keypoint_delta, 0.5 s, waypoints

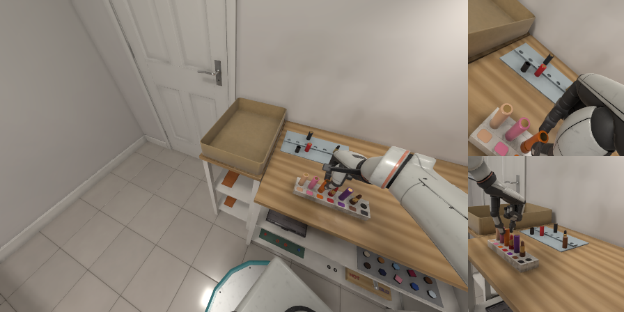R 355 512 323, 1 100 2, 33 -2 94, 5, tips 22 48 177, 22 83 178, 9 64 89, -14 61 80, -31 60 72. Base. Camera 611, 0 75 66, 100 0 0

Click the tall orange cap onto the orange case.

R500510499501500506498501497t503521493i503479492m500500500r500500500l501500500 B500500500
